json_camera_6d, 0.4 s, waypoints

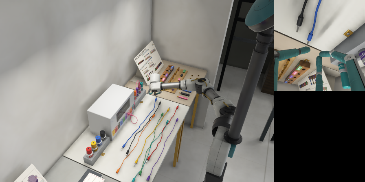R 136 15 2236, -1 37 93, -92 -38 14, 18, tips 0 -33 199, 6 3 200, -6 3 199. Base. Camera 2341, 0 -79 -62
{"arm": {"position": [0.136, 0.015, 2.236], "rotation": [-0.402, 0.850, -0.342, -0.916, -0.378, 0.137], "gripper": 0.018, "thumb": [0.000, -0.033, 0.199], "index": [0.006, 0.003, 0.200], "middle": [-0.006, 0.003, 0.199]}, "base": [0.000, 0.000, 0.000]}

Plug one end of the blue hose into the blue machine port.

{"arm": {"position": [0.153, 0.060, 2.262], "rotation": [-0.268, 0.901, -0.341, -0.962, -0.230, 0.150], "gripper": 0.018, "thumb": [0.000, -0.033, 0.198], "index": [0.005, 0.003, 0.199], "middle": [-0.005, 0.003, 0.199]}, "base": [0.000, 0.000, 0.000]}
